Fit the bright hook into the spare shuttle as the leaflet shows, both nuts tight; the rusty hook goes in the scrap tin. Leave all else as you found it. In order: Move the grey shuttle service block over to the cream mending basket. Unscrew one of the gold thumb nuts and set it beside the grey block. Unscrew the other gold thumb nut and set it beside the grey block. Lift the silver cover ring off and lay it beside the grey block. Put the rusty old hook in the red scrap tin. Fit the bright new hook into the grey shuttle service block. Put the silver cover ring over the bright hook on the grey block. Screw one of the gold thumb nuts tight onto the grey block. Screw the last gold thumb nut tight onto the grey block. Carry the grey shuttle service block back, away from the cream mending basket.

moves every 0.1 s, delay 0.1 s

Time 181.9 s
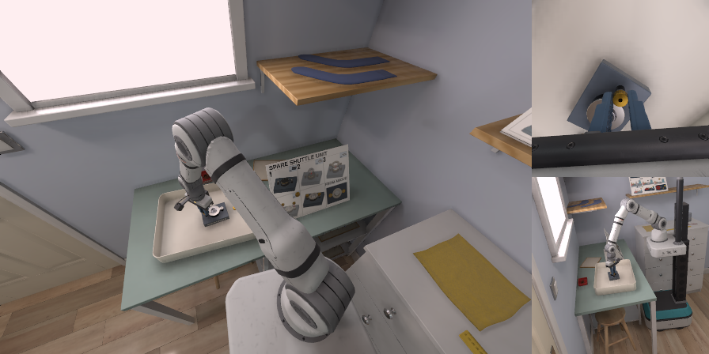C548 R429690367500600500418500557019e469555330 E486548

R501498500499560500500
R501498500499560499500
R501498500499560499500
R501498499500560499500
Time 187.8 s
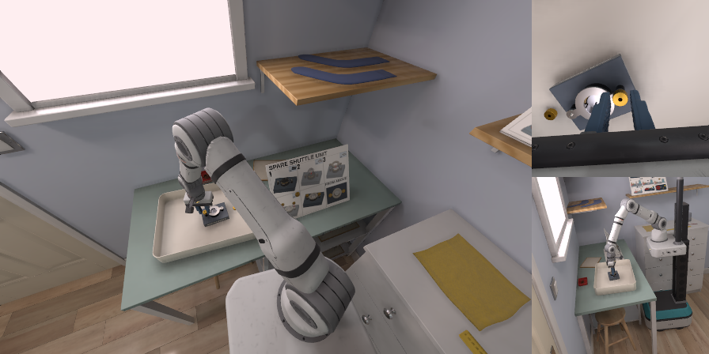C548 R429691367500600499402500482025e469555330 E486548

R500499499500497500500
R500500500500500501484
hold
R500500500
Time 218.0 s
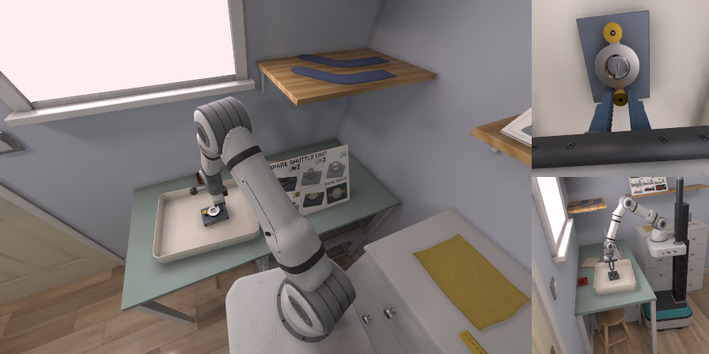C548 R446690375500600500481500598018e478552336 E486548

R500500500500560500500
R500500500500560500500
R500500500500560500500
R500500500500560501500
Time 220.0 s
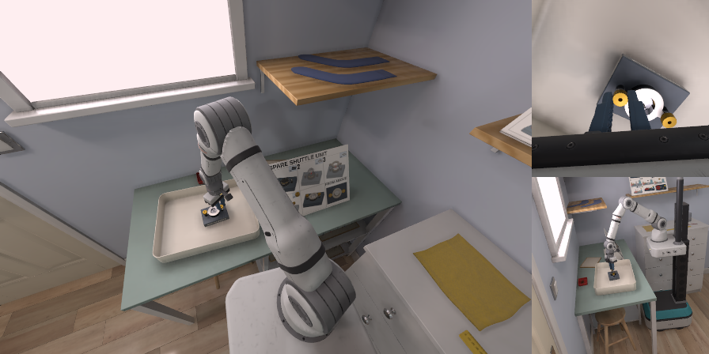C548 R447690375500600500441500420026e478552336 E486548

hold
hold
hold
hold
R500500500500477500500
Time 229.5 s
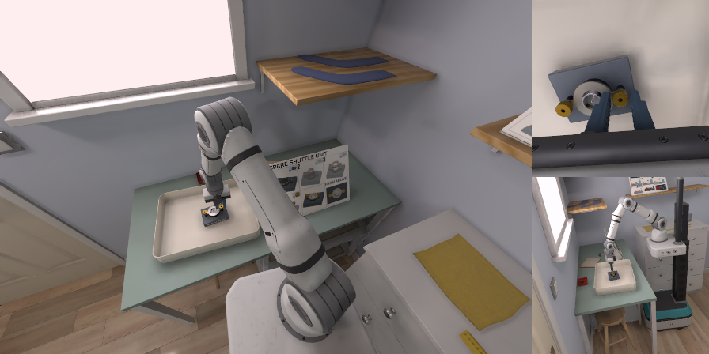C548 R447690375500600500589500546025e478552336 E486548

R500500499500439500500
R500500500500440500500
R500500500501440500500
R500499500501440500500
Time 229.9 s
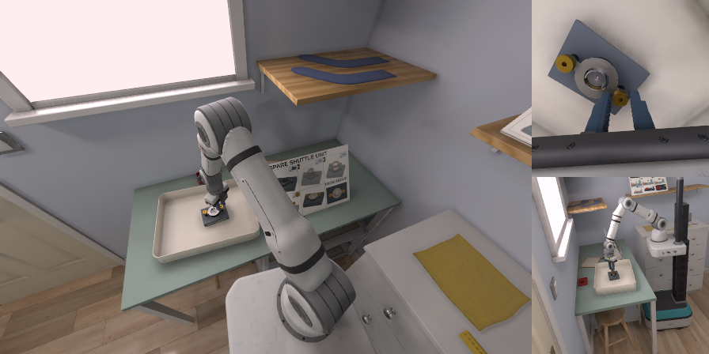C548 R446690375500600500534500594025e478552336 E486548

R500499499501440500500
R500500500500440500500
R501500500500440500500
R500500500501440500500
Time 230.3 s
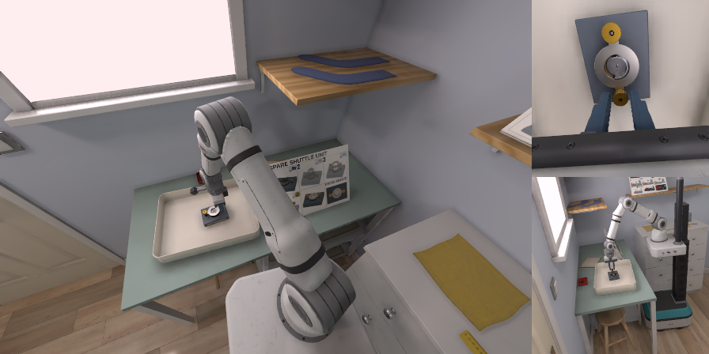C548 R446690375499600500454500589025e478552336 E486548

R500500500501440500500
R500500500501440500500
R500500500500444500500
R501500500500463500500
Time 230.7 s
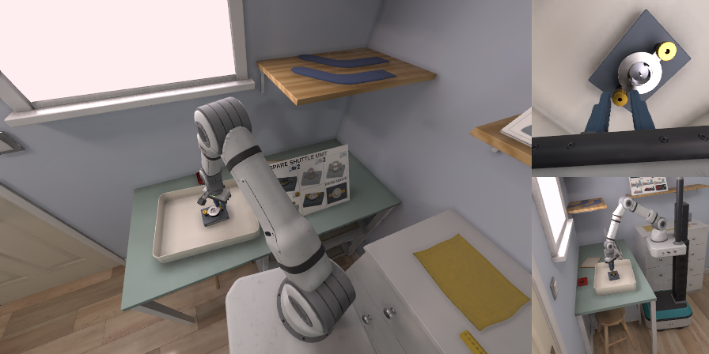C548 R446690375500600500403500525025e478552336 E486548

R500499500500484500500
hold
R500499500500500500484
hold
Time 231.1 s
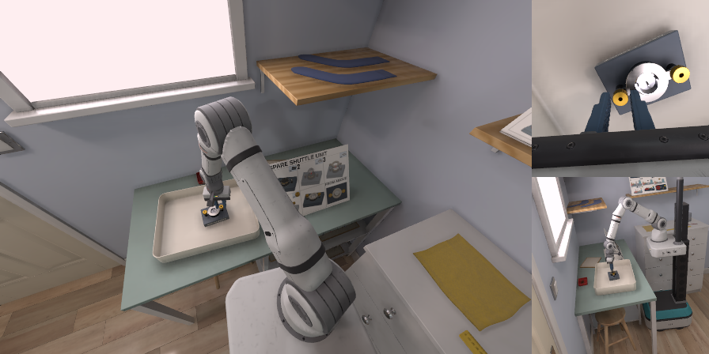C548 R446690375500600500400500492025e478552336 E486548

hold
hold
hold
hold
R500500500500521500500
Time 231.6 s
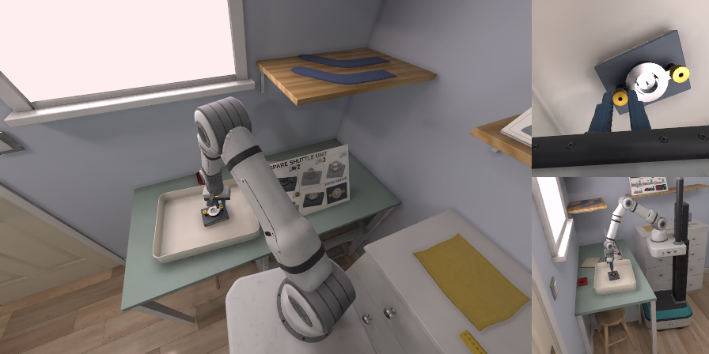C548 R447690375500600500400500492019e478552336 E486548

R500500500500542500500
R500500500500553500500
R500500500500553500500
R500500500500553500500
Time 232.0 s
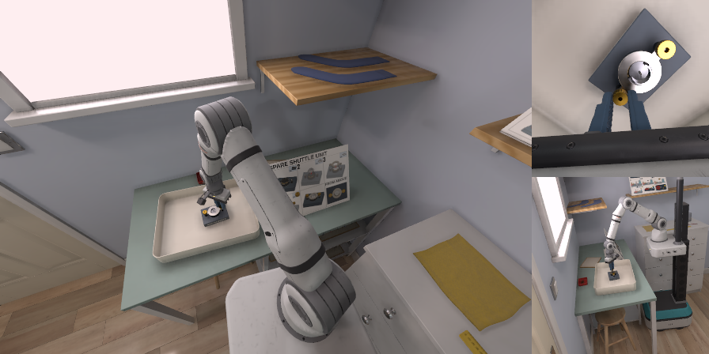C548 R447690375500600500415500553019e478552336 E486548

R500500500499553500500
R500500500499554500500
R500500500499554500500
R500500500500553500500
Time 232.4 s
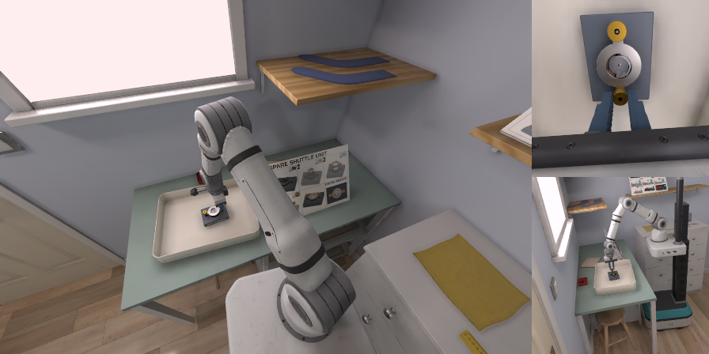C548 R447690375500600500465500594019e478552336 E486548

R500500500499553500500
R500500500499554500500
R500500500499554500500
R500500500500553500500
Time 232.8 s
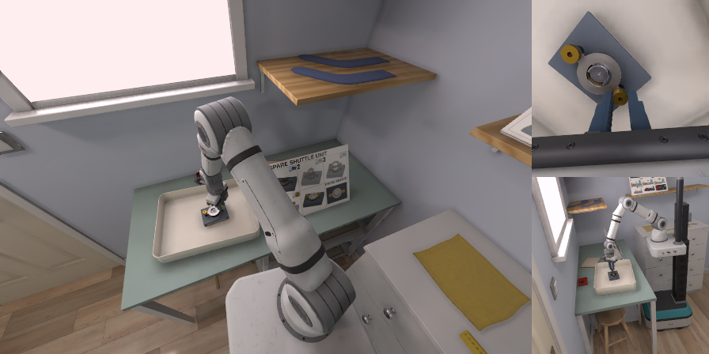C548 R447690375500600500546500589019e478552336 E486548

R500500500500553500500
R500500501499554500500
R500500501499552500500
R500500501500544500500
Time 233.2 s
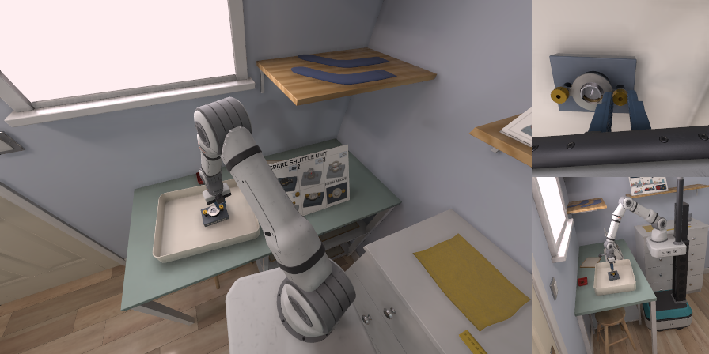C548 R447690375500600500594500535019e478552336 E486548

R500500501501536500500
R500500501500531500500
R500500501500530500500
R500500501500529500500
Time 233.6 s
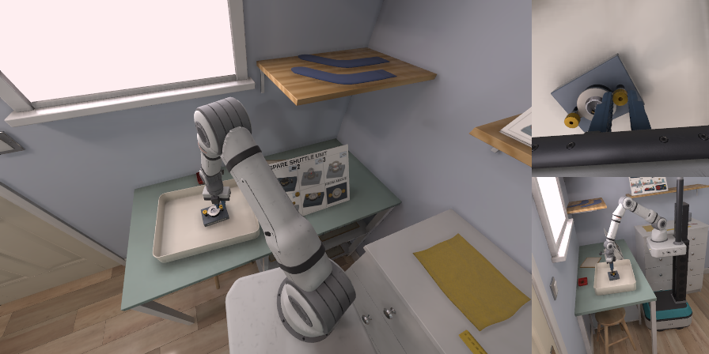C548 R447690375500600499600500494019e478552336 E486548

R500500501501529500500
R500500501501529500500
R500500501500530500500
R501500501500530500500
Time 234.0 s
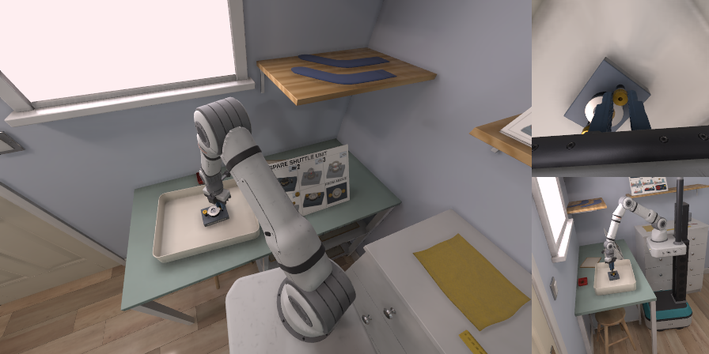C548 R446690375500600500587500450019e478552336 E486548

R501500501500530500500
R501500501500529500500
R501500501500529500500
R501500501500530500500
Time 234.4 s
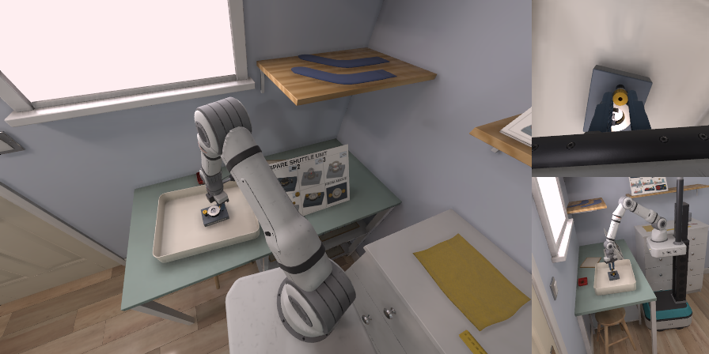C548 R446690375500600500564500423019e478552336 E486548

R501500500500529500500
R500500500501522500500
R499500500501515500500
R500500500500511500500
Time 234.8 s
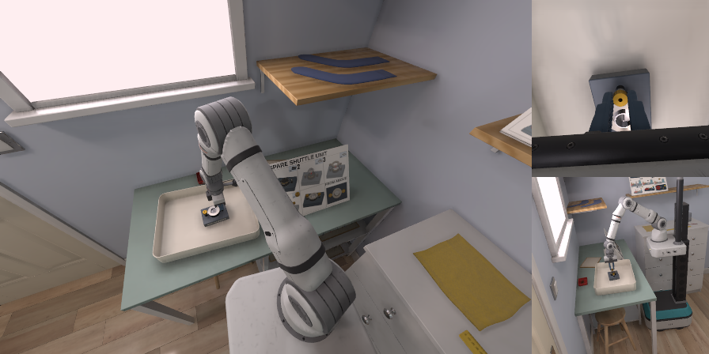C548 R447690375500600500534500406018e478552336 E486548

R500500500500510500500
R500500500500510500500
R500500500500511500500
R500500500500518500500
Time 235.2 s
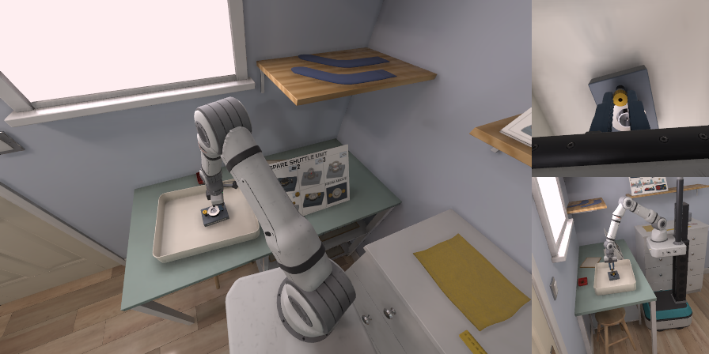C548 R447690375500600500520500402018e478552336 E486548

R500500500500497500500
hold
hold
hold
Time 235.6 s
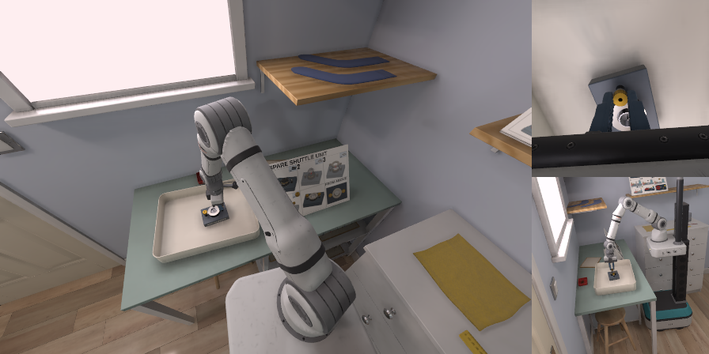C548 R447690375500600500520500402018e478552336 E486548

hold
R500500500500507500500
R500500500500514500500
R500500500500519500500
R500500500500518500500
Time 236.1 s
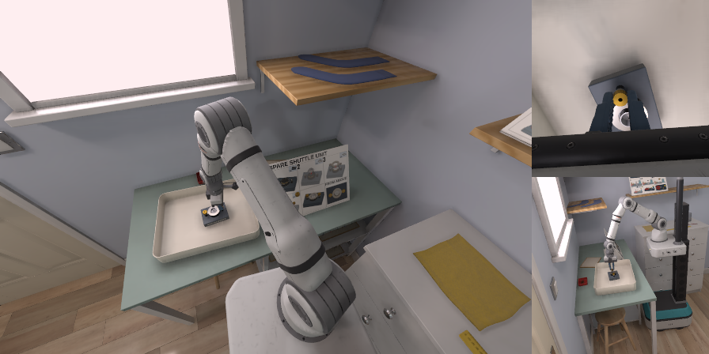C548 R447690375500600500509500400018e478552336 E486548

R500500500500512500500
R500500500500506500500
hold
hold
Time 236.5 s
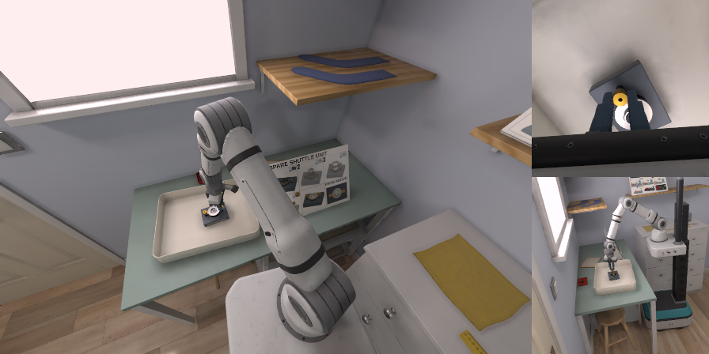C548 R447690375500600500496500400018e478552336 E486548

R500500500500501500516
hold
hold
hold
hold
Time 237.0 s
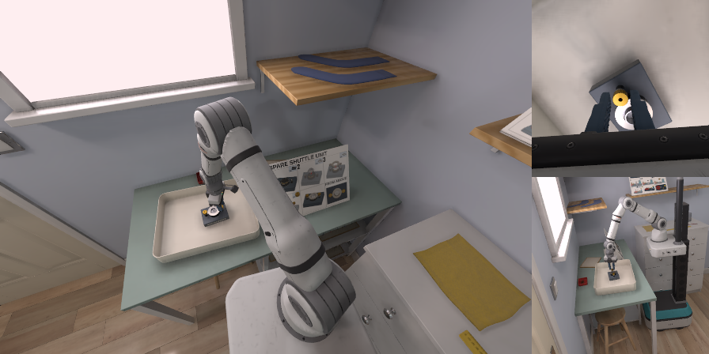C548 R447690375500600500495500400029e478552336 E486548

hold
R500499500
R500492500
R499486499500498499540
R495488497501492496540
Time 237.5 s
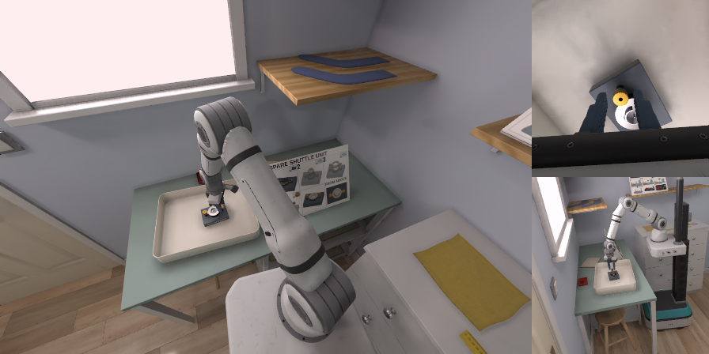C548 R447690375500600500495500400034e479552336 E486548

R490494496502486492540
R487499495503482489540
R487499495503481487540
R488499494502481487540
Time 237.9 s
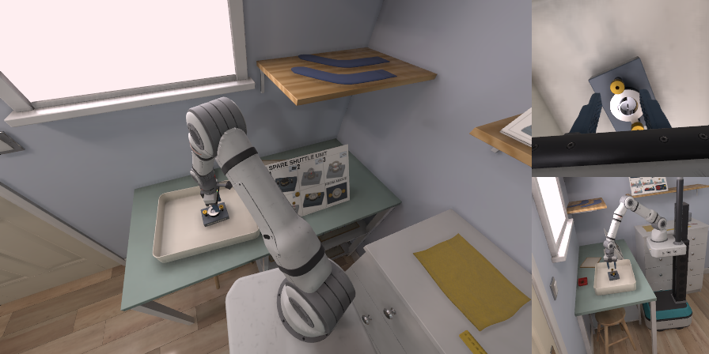C548 R443686373509600503512502401053e475551332 E486548

R488499495501482488540
R491500496501486491533
R494499497501491494500
hold
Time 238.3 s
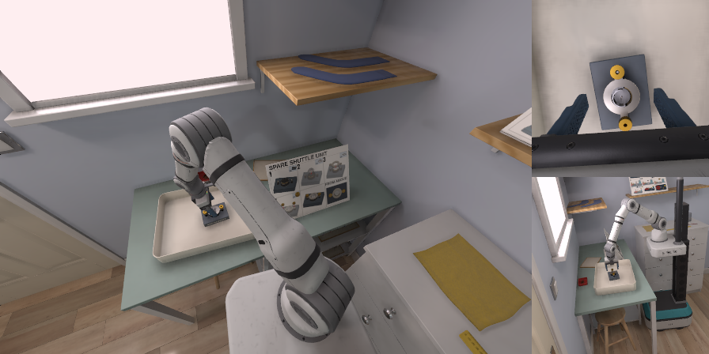C548 R439686371523597509536501407089e468554328 E486548

R499499500500498499500
R500500500
hold
hold
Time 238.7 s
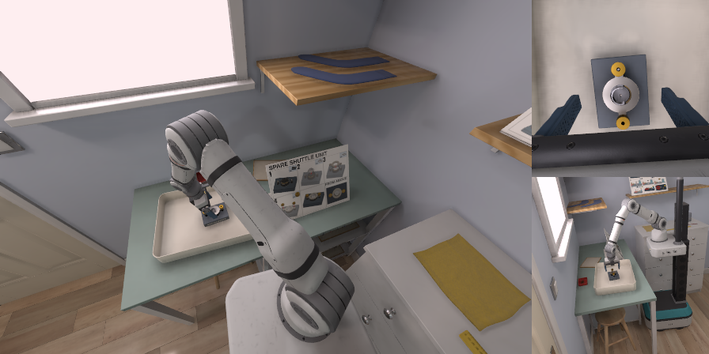C548 R438686371525596511540500408104e466555328 E486548

R500511500
R500521500
R500528500
R500527500
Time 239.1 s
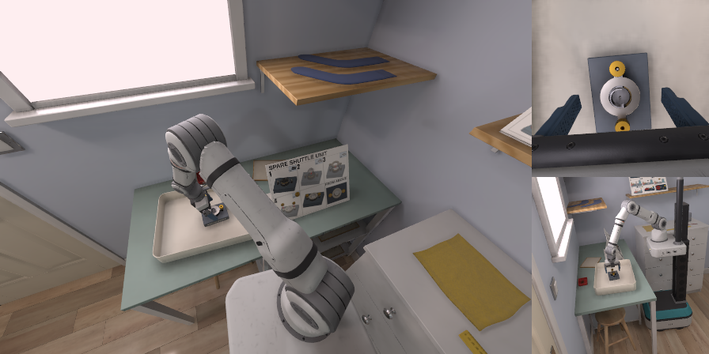C548 R438691371526596511540500408104e465558329 E486548

R501523500
R500518500
R500514500
R500511500
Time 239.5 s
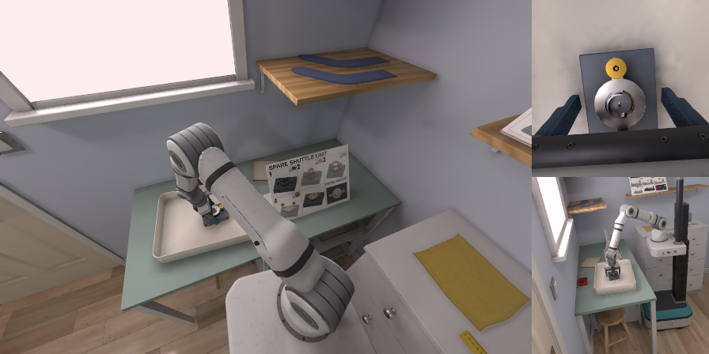C548 R438700371525596511540500408104e462564331 E486548

R500507500
hold
hold
R500499500500500500471
hold
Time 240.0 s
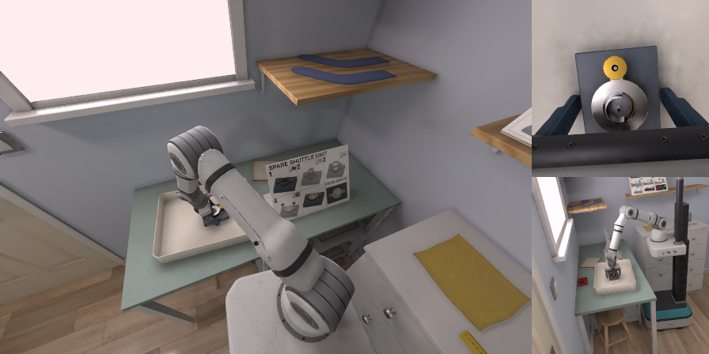C548 R438703371525596511540500408104e461567332 E486548

hold
hold
hold
hold
